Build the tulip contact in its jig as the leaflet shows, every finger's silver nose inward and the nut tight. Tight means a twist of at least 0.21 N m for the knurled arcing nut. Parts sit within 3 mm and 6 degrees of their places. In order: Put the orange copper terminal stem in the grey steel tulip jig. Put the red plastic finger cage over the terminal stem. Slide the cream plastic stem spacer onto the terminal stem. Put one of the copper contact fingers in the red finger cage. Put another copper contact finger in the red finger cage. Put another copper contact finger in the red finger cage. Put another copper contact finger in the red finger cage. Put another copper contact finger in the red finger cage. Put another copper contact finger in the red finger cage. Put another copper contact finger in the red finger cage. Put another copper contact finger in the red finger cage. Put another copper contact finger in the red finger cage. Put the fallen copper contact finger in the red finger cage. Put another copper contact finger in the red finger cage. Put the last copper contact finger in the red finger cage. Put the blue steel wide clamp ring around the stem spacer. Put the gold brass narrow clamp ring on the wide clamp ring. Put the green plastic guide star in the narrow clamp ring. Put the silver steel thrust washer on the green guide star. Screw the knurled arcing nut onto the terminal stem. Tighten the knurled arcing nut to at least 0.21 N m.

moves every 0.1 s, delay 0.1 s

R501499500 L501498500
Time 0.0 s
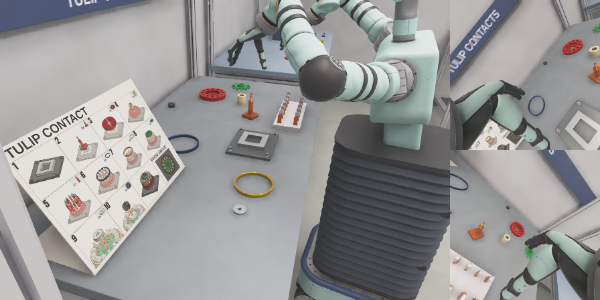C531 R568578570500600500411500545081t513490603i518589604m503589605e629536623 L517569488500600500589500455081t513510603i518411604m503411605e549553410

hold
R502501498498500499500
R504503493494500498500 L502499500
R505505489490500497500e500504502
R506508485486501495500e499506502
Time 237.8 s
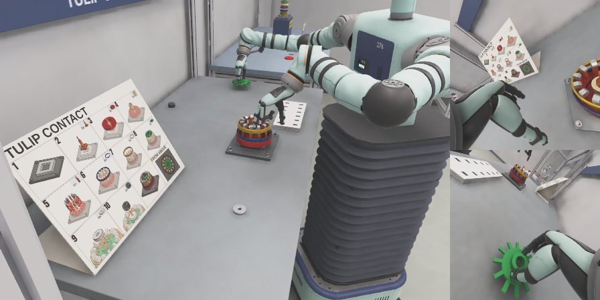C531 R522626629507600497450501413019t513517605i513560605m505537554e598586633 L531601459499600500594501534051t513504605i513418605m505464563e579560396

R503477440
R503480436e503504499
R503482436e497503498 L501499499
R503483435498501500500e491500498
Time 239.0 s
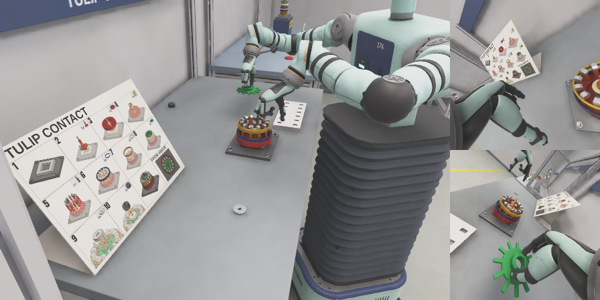C531 R524608545507600497448501415019t513517605i513560605m505538553e574586621 L531600459500600499594501534051t513504605i513418605m505464563e578559396

R504489434e457506457
R504490433e459506452
R503491433e462504447
R504494433499501501500e467503444
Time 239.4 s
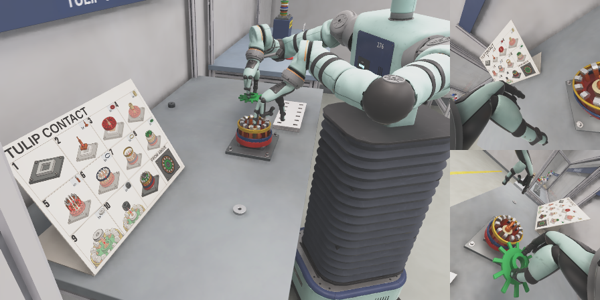C531 R524605516507600497447501415019t513517605i513560605m505538553e556588602 L531600459500600499594501534051t513504605i513418605m505464563e578559396

R504497436e473503444
R503502449e484506453
R503508463499501500500
R503511481
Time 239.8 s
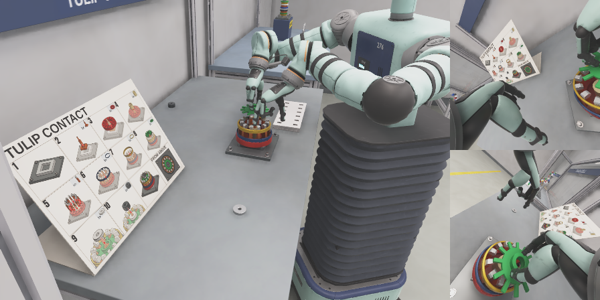C531 R525606494507600497445501416019t513517605i513560605m505538553e548590582 L531600459500600500594501534051t513504605i513418605m505464563e578559396

R502512494499500501500
R501507500
R500503501
hold
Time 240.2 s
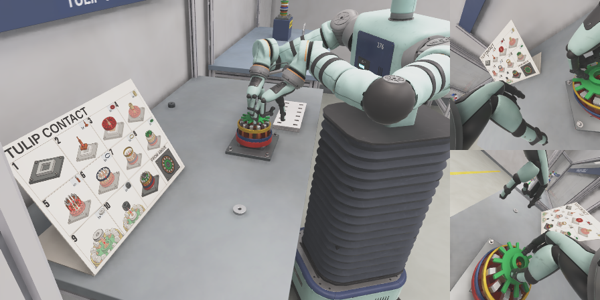C531 R525610492507600496445500416019t513517605i513560605m505538553e549593581 L531600459500600500594501534051t513504605i513418605m505464563e578559396

hold
hold
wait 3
R501498501
R501498502 L501498501
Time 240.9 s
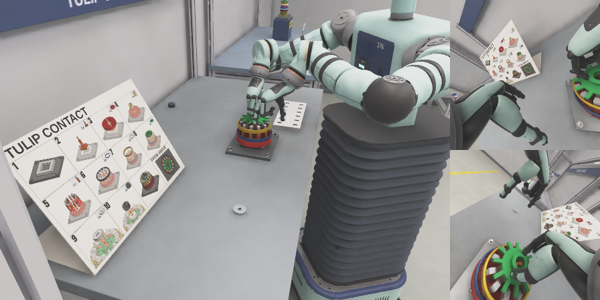C531 R525611492507600496445500416019t513517605i513560605m505538553e549593581 L531600459500600500594501534051t513504605i513418605m505464563e578559396

hold
hold
hold
R501500500
R501502500501500501500
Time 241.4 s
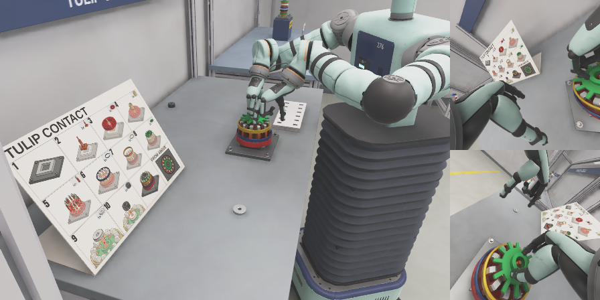C531 R525611493506600496445500416019t513517605i513560605m505538553e549593581 L531600459500600500594501534051t513504605i513418605m505464563e578559396

R501504500502501502500
R501504501
R502504501
R501504500
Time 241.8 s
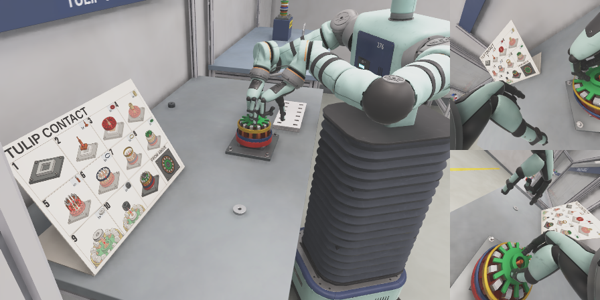C531 R525613493505600498445501417019t513517605i513560605m505538553e550594581 L531600459500600500594501534051t513504605i513418605m505464563e578559396

R501504500
R501504501
R501504501
R501504500
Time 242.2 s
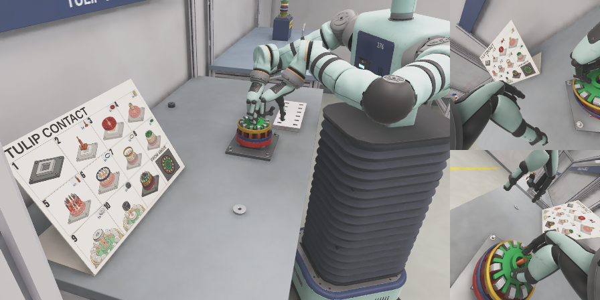C531 R525615493505600498445501417019t513517605i513560605m505538553e551595581 L531600459500600500594501534051t513504605i513418605m505464563e578559396

R501504500
R501504501
R502503501
hold
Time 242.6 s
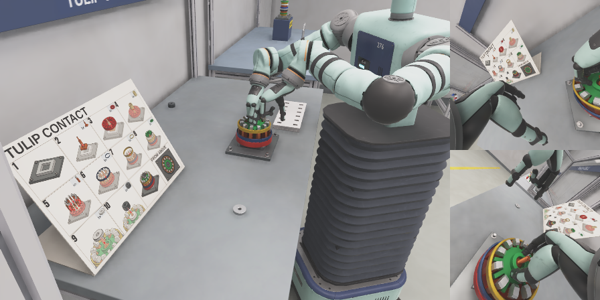C531 R525618493505600498445501417019t513517605i513560605m505538553e552597582 L531600459500600500594501534051t513504605i513418605m505464563e578559396

R501499500
hold
hold
Rt500504499i500496499 L497505490t500494500i500505500
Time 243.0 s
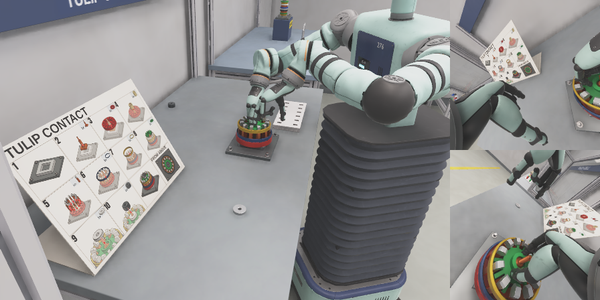C531 R525618493505600498445501417019t513517605i513560605m505538553e552597581 L531600459500600500594501534051t513504605i513418605m505464563e578559396

R501496500t500499500i500499500 L491512477500499500500t500489500i500511500
R501486500i500501500 L486517464500498500500t500488500i500511500
R501473501t500498500i500501500 L482521455500497500500t500489500i500510500
R501459505500499500500t500498500i500502500e488477501 L481523450500497500500t500497500i500502500m500500499
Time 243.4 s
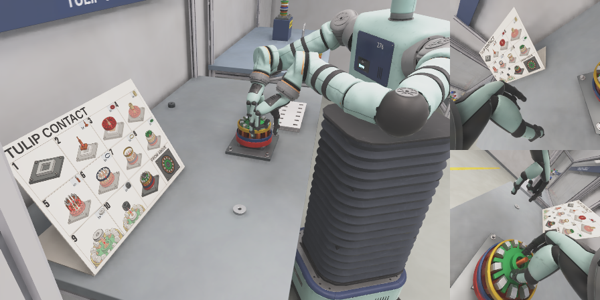C531 R525612493505600498445501417022t513516605i513562605m505538553e550593581 L524608444500600500593500536033t513492605i513429606m505464563e586565389

R502449511500499501500t500497500i500503500e486470505 L480523448500497501500i500501500m501500500
R503449524501498502500t500496500i500504500m500499504e490467517 L479523448500497501500t500502500m501500500
R504455538501497502500m500500505e497469530 L480525450499496501500t500497500i500505500m500500499
R504461546501497502500t500498500i500502500m500500506e505472538 L481527454499496501500t500499500i500501500m499500500
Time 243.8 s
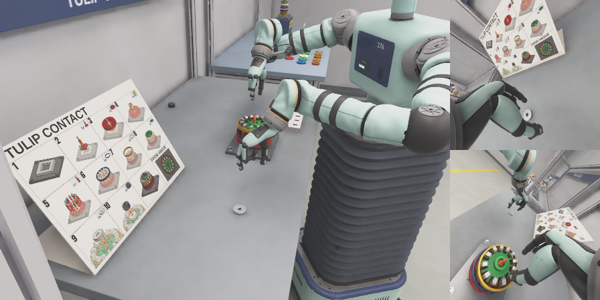C531 R526592503502600498447499415026t513512605i513565605m505537556e546580589 L514619421501600500591500541032t513492605i513431606m506464562e594570384

R505467547502498501500m500500505e509475537 L484530459500496501500i500501500
R504473537m500500504 L490527473t500494499i500505499m500500499
R503480525501499500500m500499503 L495523487499498501500t500499500i500501500m500500501
R502488513 L498513496t500495499i500506499m500500499
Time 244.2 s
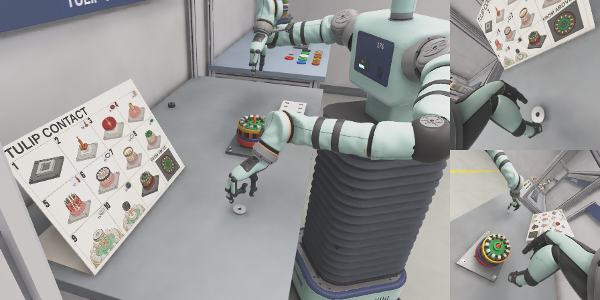C531 R527580518500600500449500414028t513511605i513566605m505537561e550571603 L509632409500600500589500545026t513488604i513435605m505464562e596576385

L500504500t500501500i500498500m500500501
Rt500501500m500500501
hold
hold
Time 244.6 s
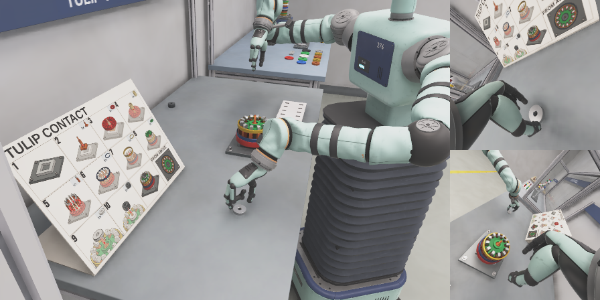C531 R527579519500600500449500414027t513512605i513566605m505536562e550570604 L509633409500600499589500545027t513488604i513433605m505464562e596577385

L501498500
L501499500
L501503500
L501508501
L501509501
L500507500
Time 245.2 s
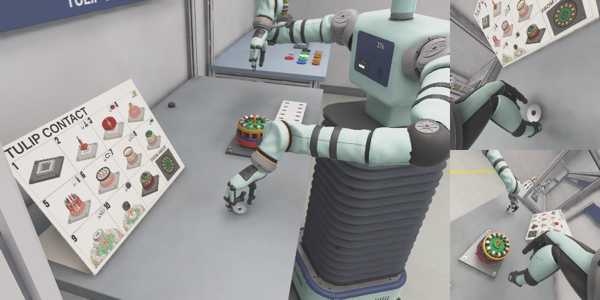C531 R527579519500600500449500414027t513512605i513566605m505536562e550570604 L509636409500600499589500545027t513488604i513433605m505464562e596578386

L500503500
R501498501
hold
hold
